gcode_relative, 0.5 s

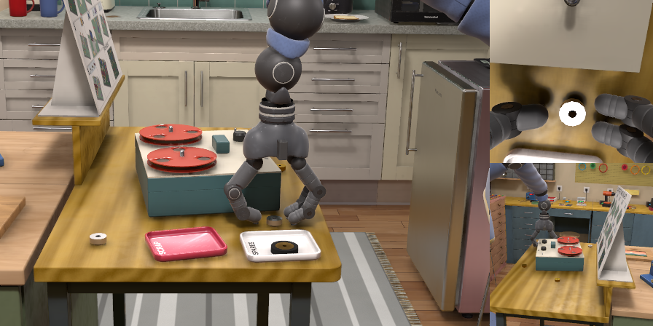R 546 134 11, 0 0 -100, -92 -39 0, 44, tips 0 -34 160, 15 32 162, -15 32 162. Base. Camera 355 1443 512, 18 -94 -29, -98 -19 2

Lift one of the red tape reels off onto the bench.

G91 G1 X0.2 Y-0.9 Z67.5 A0.0 B0.0 C0.0 S138.1
M100 (thumb) 0.0 -43.6 12.6
M100 (index) 0.0 39.9 8.4
M100 (middle) 0.0 39.7 8.4
